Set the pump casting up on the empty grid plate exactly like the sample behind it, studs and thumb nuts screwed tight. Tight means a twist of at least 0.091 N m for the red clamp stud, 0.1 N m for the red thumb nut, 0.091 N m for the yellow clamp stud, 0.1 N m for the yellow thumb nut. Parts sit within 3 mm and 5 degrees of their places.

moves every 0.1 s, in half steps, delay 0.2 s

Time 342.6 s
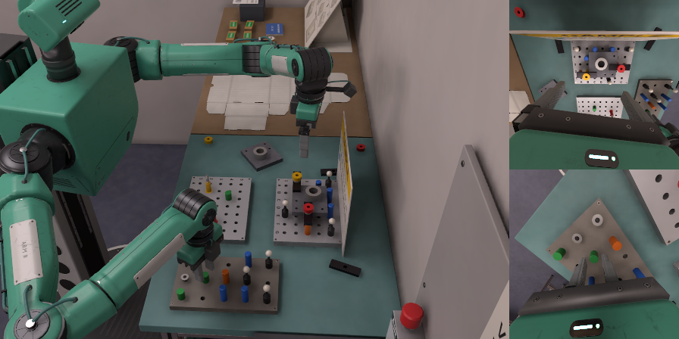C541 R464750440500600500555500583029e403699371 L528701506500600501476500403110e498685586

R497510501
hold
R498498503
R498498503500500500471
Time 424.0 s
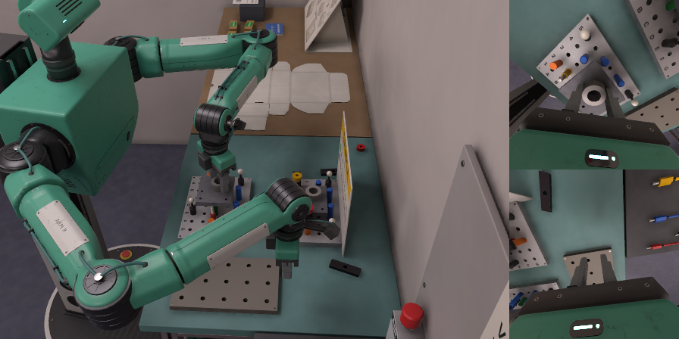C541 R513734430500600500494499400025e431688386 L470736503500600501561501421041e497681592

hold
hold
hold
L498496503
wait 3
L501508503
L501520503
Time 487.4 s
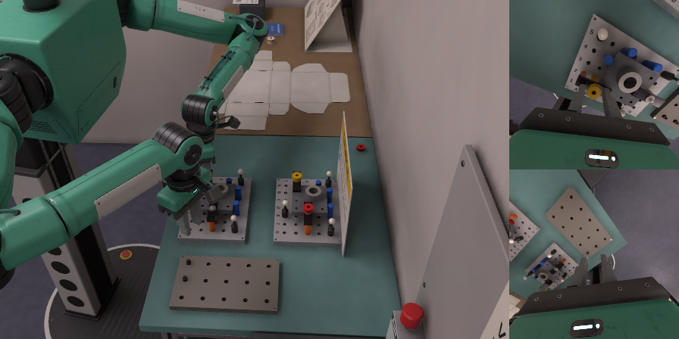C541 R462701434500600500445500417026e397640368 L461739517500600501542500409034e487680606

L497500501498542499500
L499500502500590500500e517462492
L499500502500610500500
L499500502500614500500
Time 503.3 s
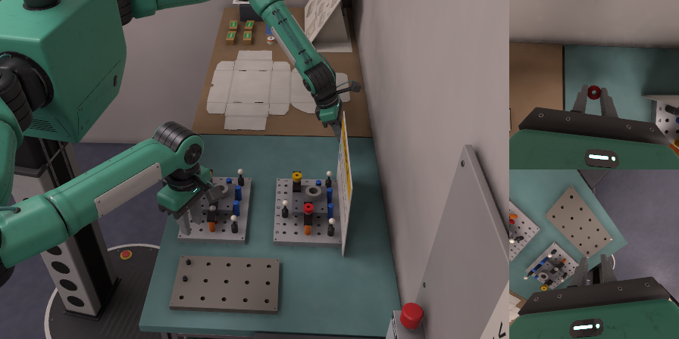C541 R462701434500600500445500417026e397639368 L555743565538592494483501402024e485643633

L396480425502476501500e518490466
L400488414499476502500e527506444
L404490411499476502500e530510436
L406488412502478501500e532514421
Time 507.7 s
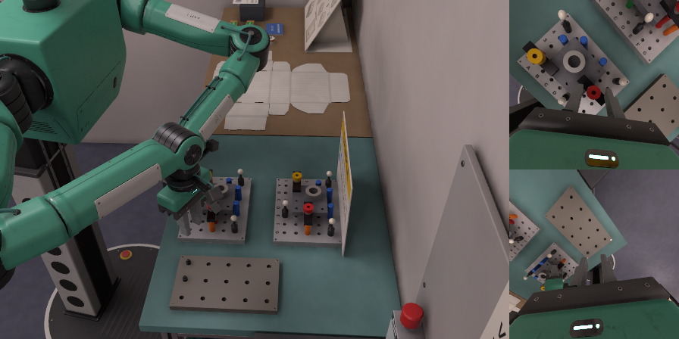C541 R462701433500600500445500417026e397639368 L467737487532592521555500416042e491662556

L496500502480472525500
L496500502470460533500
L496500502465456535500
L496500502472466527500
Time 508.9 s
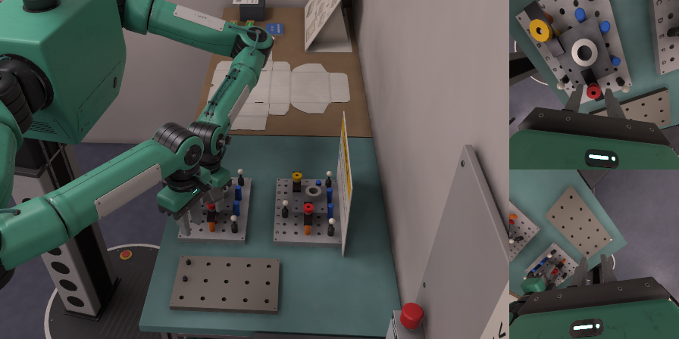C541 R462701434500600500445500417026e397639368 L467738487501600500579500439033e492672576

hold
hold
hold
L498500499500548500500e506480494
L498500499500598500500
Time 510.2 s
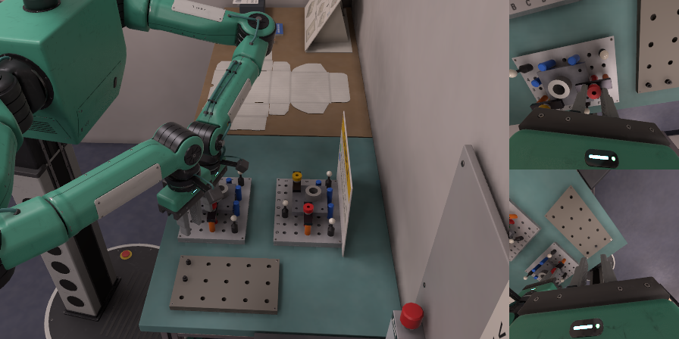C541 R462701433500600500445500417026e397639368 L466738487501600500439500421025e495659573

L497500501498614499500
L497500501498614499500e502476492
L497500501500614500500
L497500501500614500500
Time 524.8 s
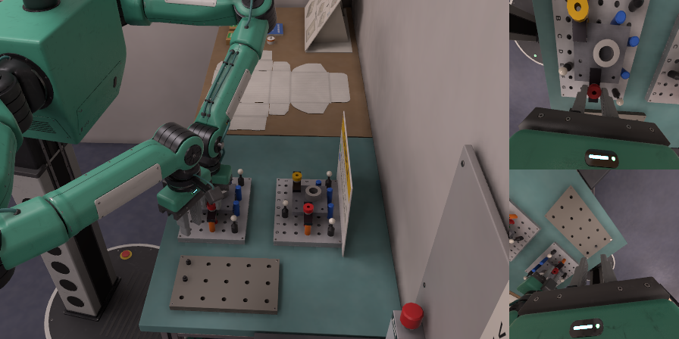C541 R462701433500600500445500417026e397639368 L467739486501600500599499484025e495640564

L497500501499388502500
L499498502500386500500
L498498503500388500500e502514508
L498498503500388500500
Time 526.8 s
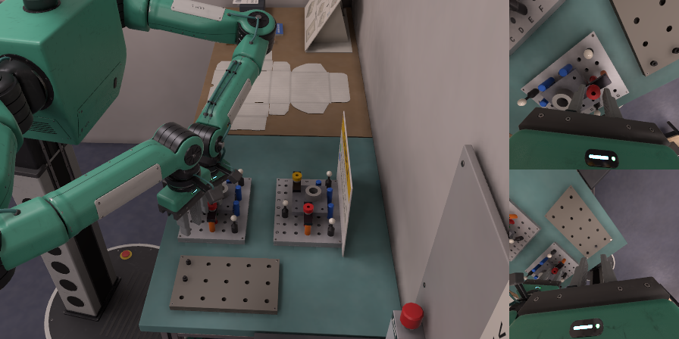C541 R462701433500600500445500417026e397639368 L466739486501600500442500419034e495660572

L499500502500388500500
L499500502500388500500
L498498503500388500500e493528508
L498498503500396500500
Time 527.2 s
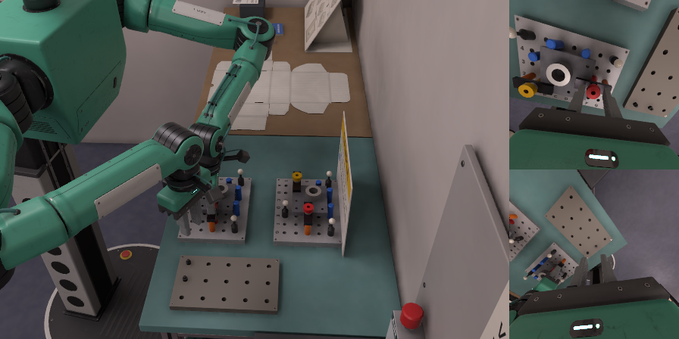C541 R462701433500600500445500417026e397639368 L466739486501600500523500403034e494667574

L499498502498434499500
L499500502498484499466
L499498502500544500500
L498498503500590500500e508470491
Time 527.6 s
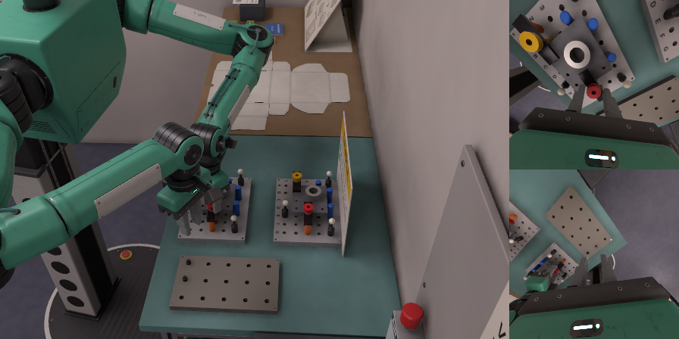C541 R462701433500600500445500417026e397639368 L466739486501600500567499425033e493670575

L499498502498608499500
L500498500500614500500
L500498500500616500500e506470490
L500498500498614499500
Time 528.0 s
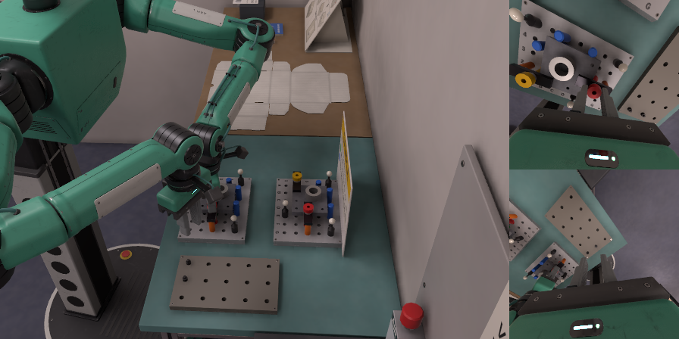C541 R462701433500600500445500417026e397639368 L466739487500600500497500400025e494665574

L500498500498612499500e505468489
L500498500498614499500
L498498499498614499500
L498498499498614499500e503474490
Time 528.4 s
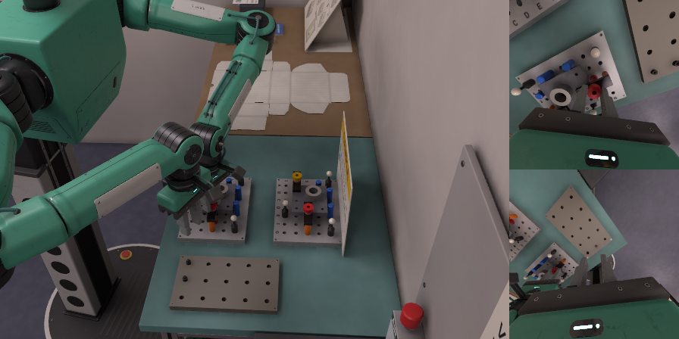C541 R462701434500600500445500417026e397639368 L466739487500600501422501438025e495658572

L498498499497614501500
L498498499497614501500
L497498498497614501500e501478491
L497498498497614501500
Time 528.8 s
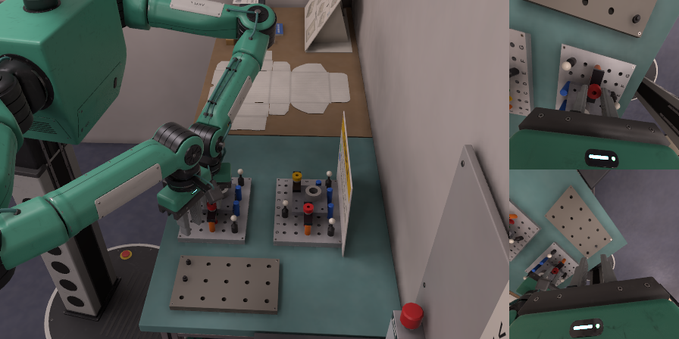C541 R462701433500600500445500417026e397639368 L467739487500600501402500519025e496653570

L497498498498614499500
L497498501498614499500e501478491
L497498501498614499500
L497498501498612499500
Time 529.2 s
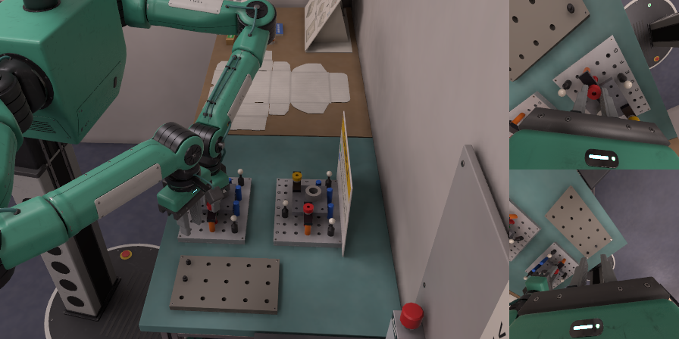C541 R462701434500600500445500417026e397639368 L466739487500600500452500588024e496648568

L497498501498612499500
L497498501498614499500e500482493
L497498501497612501500
L497498501497612501500
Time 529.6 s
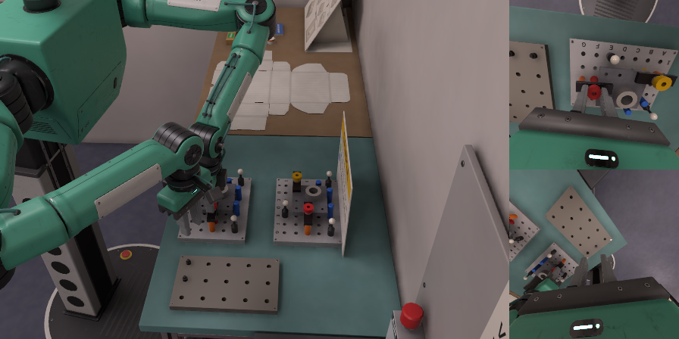C541 R462701433500600500445500417026e397639368 L466739487501600501536499593024e496645566

L497498501497612501500e497486489
L497498501497612501500
L497498501497612501500
L497498501497606501500
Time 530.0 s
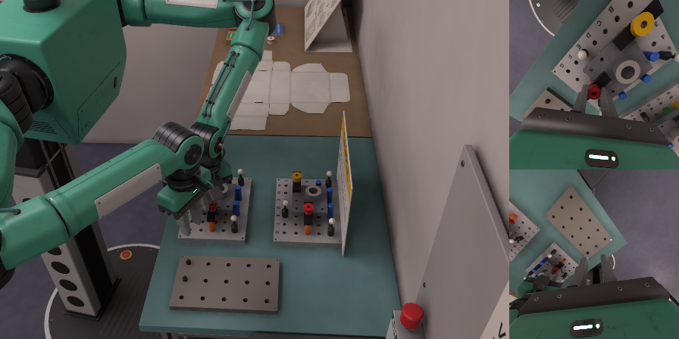C541 R462701434500600500445500417026e397639368 L467739487501600501594499534024e495641564

L496498500499564502500
L496498500499522502500e499494497
hold
hold
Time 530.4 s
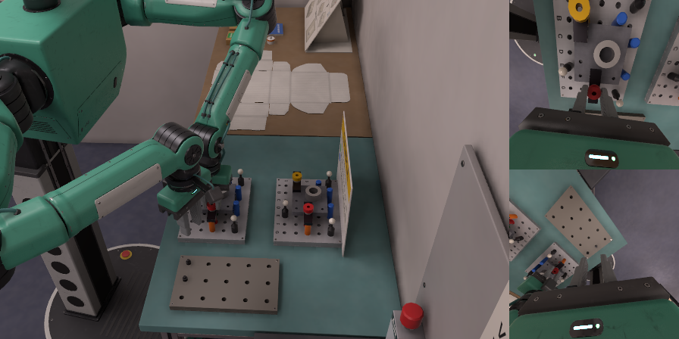C541 R462701434500600500445500417026e397639368 L467739487501600501599499483024e495640564

L499498502500500500500
hold
hold
hold
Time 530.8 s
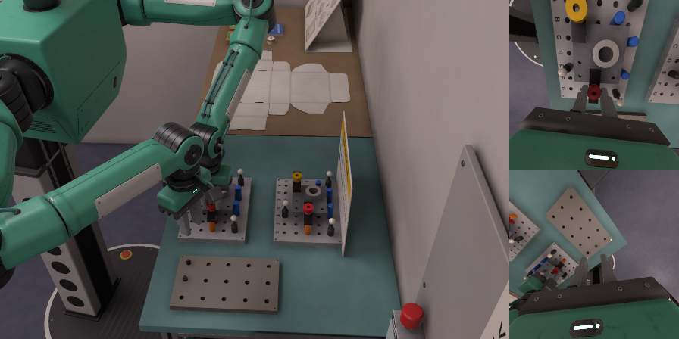C541 R462701433500600500445500417026e397639368 L467739487501600501598499482024e495639563

L499498502500500500500
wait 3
L499498502498490499510
L497498501497448501500
L497498501499408502500e501512505
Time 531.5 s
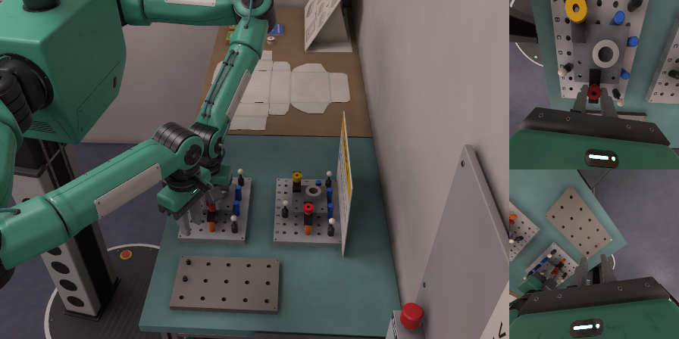C541 R462701433500600500445500417026e397639368 L467739487501600501599499485032e495640564

L497498501500392500500
L497498501500388500500
L498500503500388500500e502514508
L500500504500388500500
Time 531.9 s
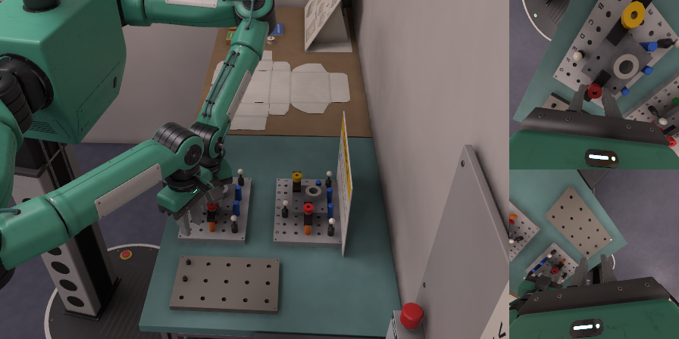C541 R462701433500600500445500417026e397639368 L466739486500600500581500559034e496643565

L499498502500388500500
L498498503502388501500e500516504
L498498503502388501500
L499498502501388498500
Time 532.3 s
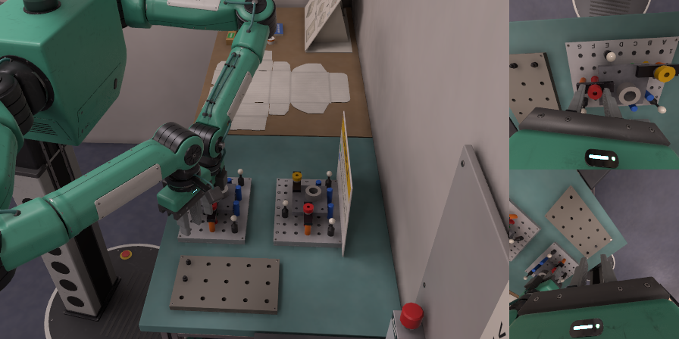C541 R462701433500600500445500417026e397639368 L466739486500600500508500600034e496646567

L499500502501388498500e500520504
L499500502500388500500
L499498502500388500500e500516507
L498498503500390500500
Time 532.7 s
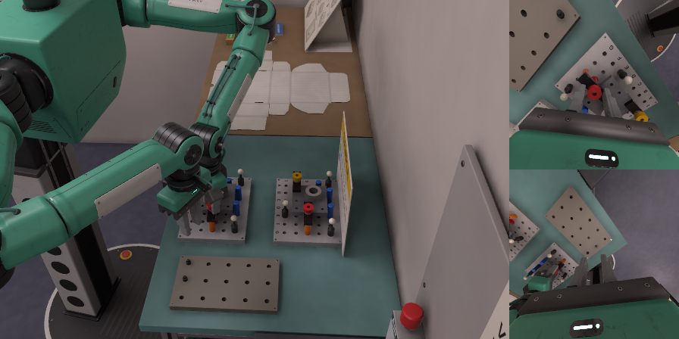C541 R462701433500600500445500417026e397639368 L466739486500600500429500570034e496650569

L498498503500390500500
L498498503500388500500e499518509
L499498502500388500500
L497500501500388500500
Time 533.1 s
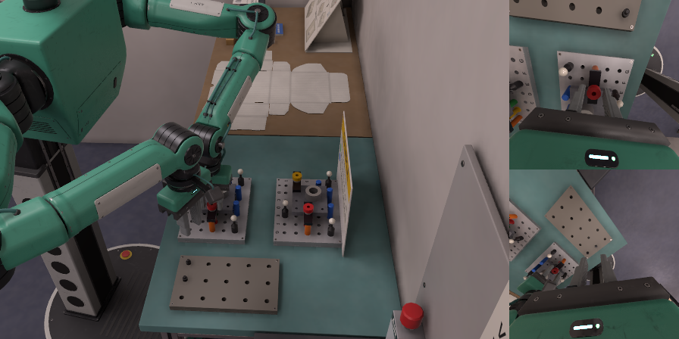C541 R462701433500600500445500417026e397639368 L466739486501600500400501492034e496654570

L499500502500388500500e498524508
L501498503500388500500
L498498503500388500500
L498498503500388500500e495530509
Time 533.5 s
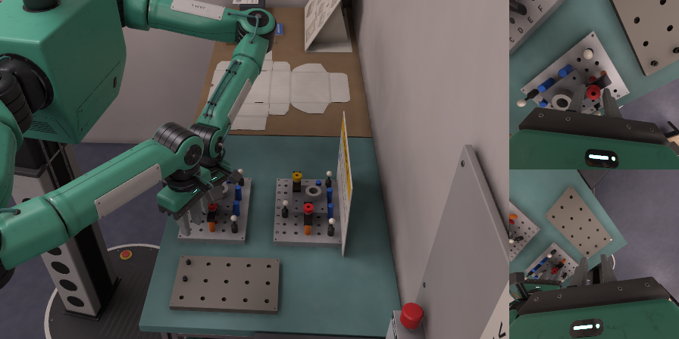C541 R462701433500600500445500417026e397639368 L467739486501600500441500419034e495659572

L499498502500390500500
L499500502500390500500e494526506
L499500502500388500500
L499498502498396499500
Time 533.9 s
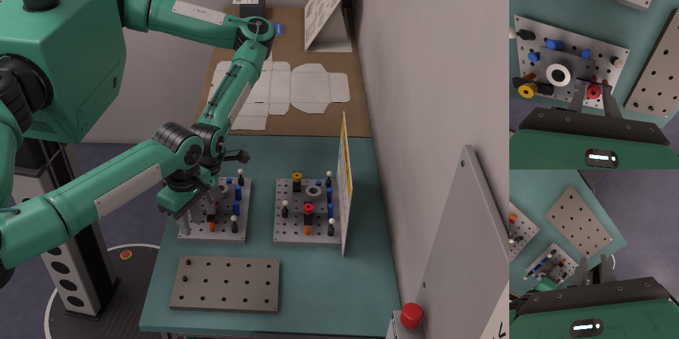C541 R462701433500600500445500417026e397639368 L466739486500600500523500403034e494666574

L498498503498434499500
L498498503500482500466e500500500
L499498502500542500500
L499498502500590500500
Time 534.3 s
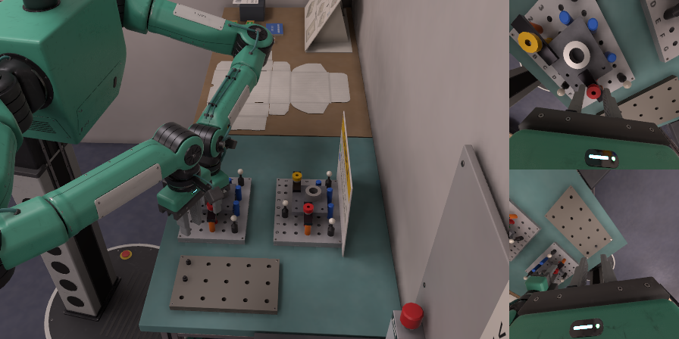C541 R462701434500600500445500417026e397639368 L466739486500600500567500426032e493670575

L499498502498610499500e508468491
L499498502498614499500
L500498500500614500500
L500498500498614499500e505470489
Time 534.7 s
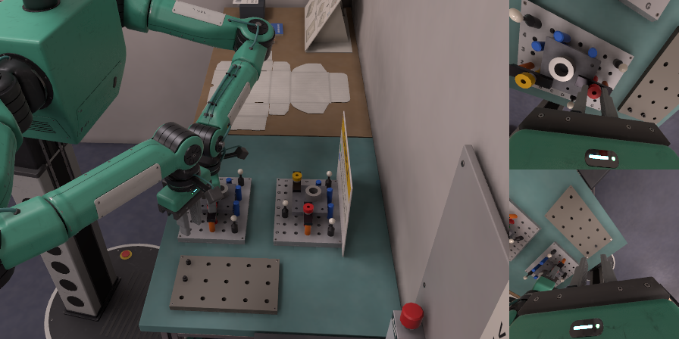C541 R462701434500600500445500417026e397639368 L466739487500600500497500400024e494664574

L500498500498612499500
L500498500498612499500
L500498500498612499500e503472490
L500500500498612499500
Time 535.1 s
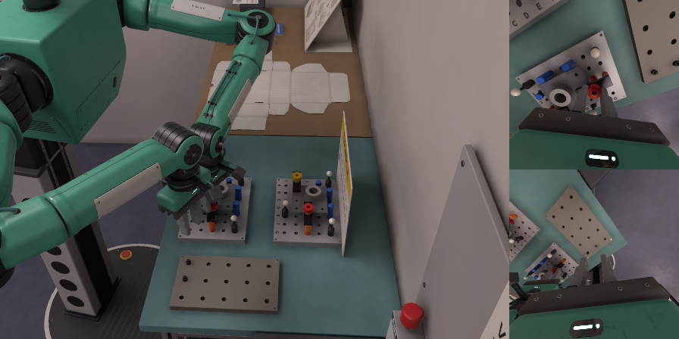C541 R462701434500600500445500417026e397639368 L466739487500600500422500438024e495658572

L500500500498612499500
L498500499498612499500e502476492
L498500499497614501500
L498500499497614501500
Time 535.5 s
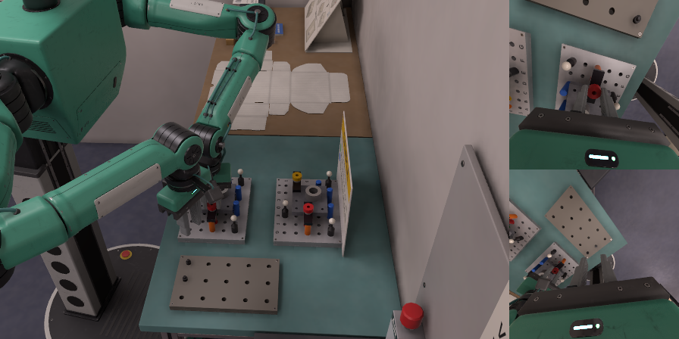C541 R462701434500600500445500417026e397639368 L467739487501600501402501518024e496652570

L497500501497612501500e500484493
L497500501497612501500
L497500501499612502500
L497500501500612500500e499486490
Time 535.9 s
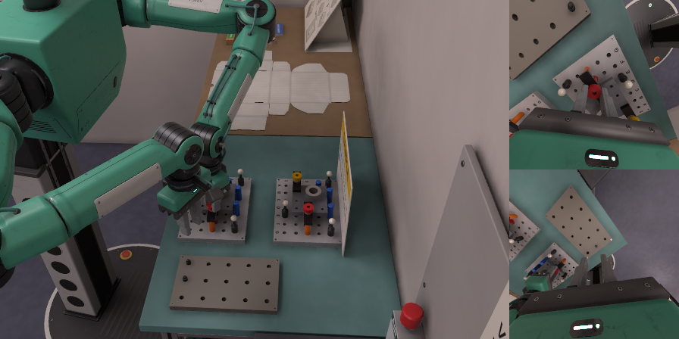C541 R462701433500600500445500417026e397639368 L467739487501600500451500587024e496648568

L497500501497612501500
L497500501499608502500e500484493
L497500501500586500500
L496500502498560499500
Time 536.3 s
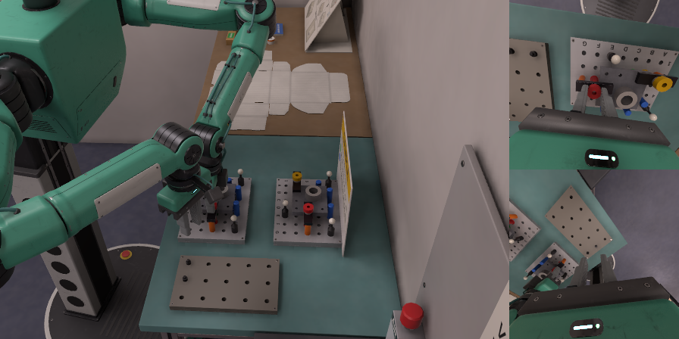C541 R462701433500600500445500417026e397639368 L467739487500600500532500595024e496644566

L498500503500548500500
L498500503500542500500
L498500503500526500500
hold
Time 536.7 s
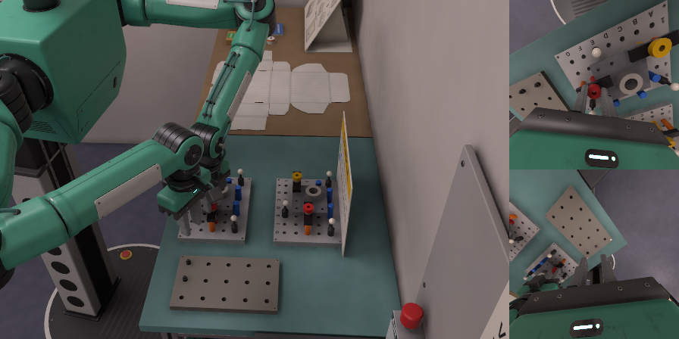C541 R462701433500600500445500417026e397639368 L467739487501600500566499575024e496643566

hold
L498500503500502500510
hold
hold
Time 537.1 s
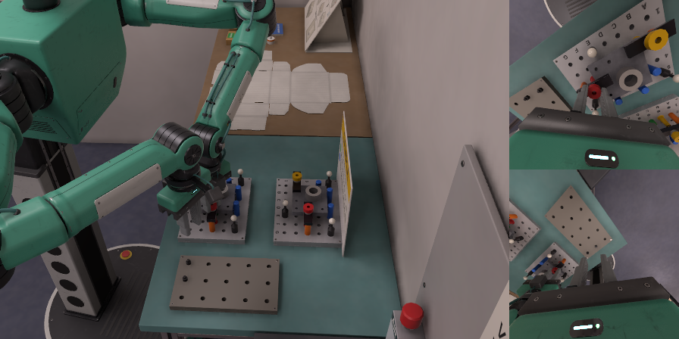C541 R462701433500600500445500417026e397639368 L467739487501600500569499572028e496643566

L499498502
L499494502
L499484502
L500470507500496500500
Re503500502 L503452525500480500500e506466529
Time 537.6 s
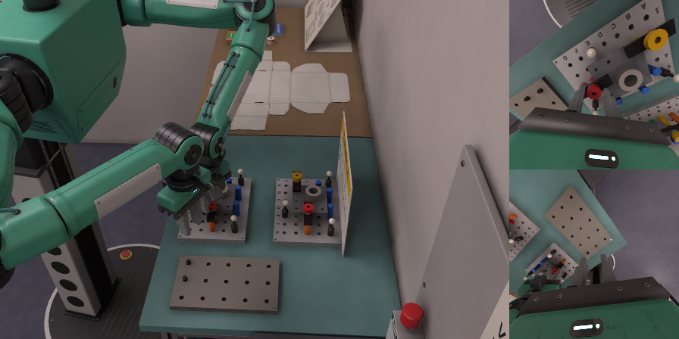C541 R462701433500600500445500417026e397639368 L467739487501600500570499572034e496642566

L505440545500464500500e508454552
L509434566500450500500
L510432579500442500526
L512442577500444500500
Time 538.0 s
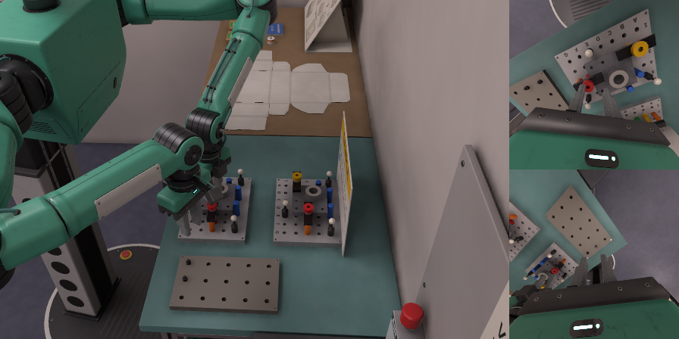C541 R462701433500600500445500417026e397638368 L468728493501600500554499584034e497633577

L511456567500454500500
L506476548500470500500
L503494530502486501500e496490526
L501502514
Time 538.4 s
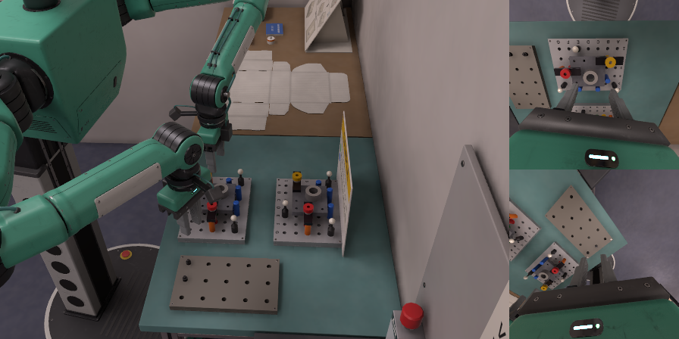C541 R462701434500600500445500417026e397638368 L471716509501600499518500598060e496627593

hold
L498498503
hold
hold
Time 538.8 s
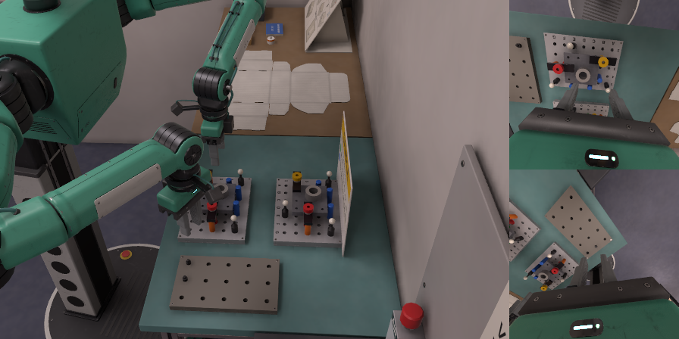C541 R462701433500600500445500417026e397639368 L471716511500600500515500599060e496626594

hold
hold
hold
hold
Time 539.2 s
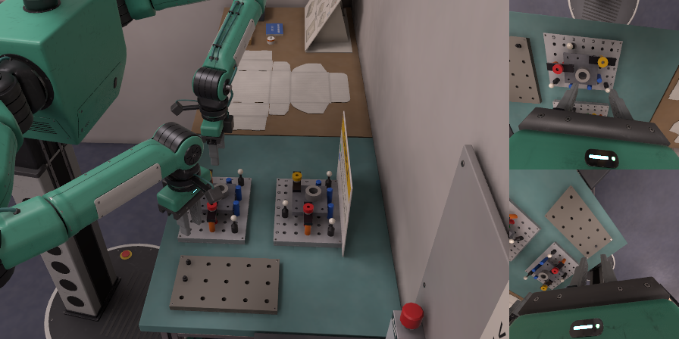C541 R462701433500600500445500417026e397639368 L471716512500600500515499599060e496626595

hold
hold
hold
hold
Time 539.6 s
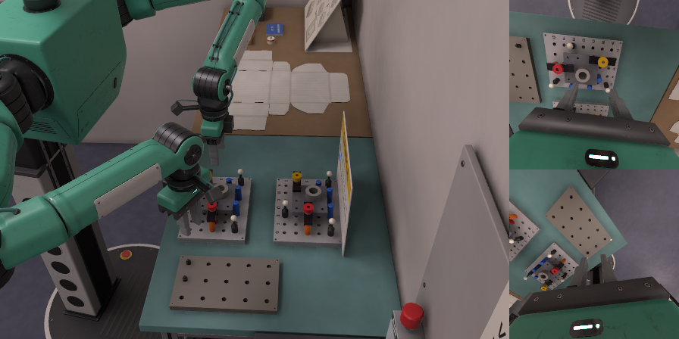C541 R462701433500600500445500417026e397639368 L471716512500600500515499599060e496626594

hold
hold
hold
hold
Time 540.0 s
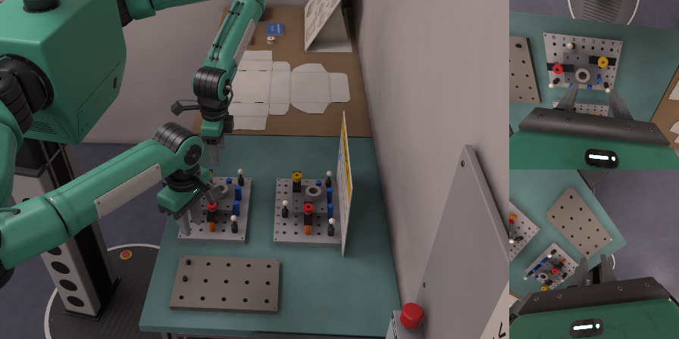C541 R462701433500600500445500417026e397639368 L471716512500600500515499599060e496626594

done
